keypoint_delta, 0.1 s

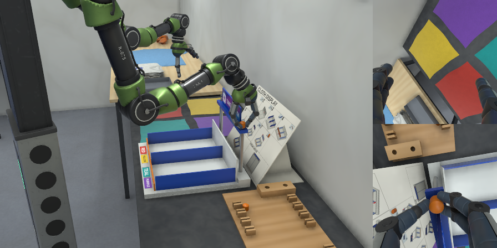R 197 554 1234, 0 100 0, -99 0 -10, 9, tips 0 -14 144, 12 12 146, -12 13 145. L -6 501 1876, 34 87 37, -58 50 -64, 126, tips 0 75 145, 12 -74 147, -12 -74 147. Base. Camera 795, -1 41 91, 100 2 0

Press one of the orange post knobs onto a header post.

R500503500492499499510499501t500520490i500484493m500484494 L500500500 B500500500
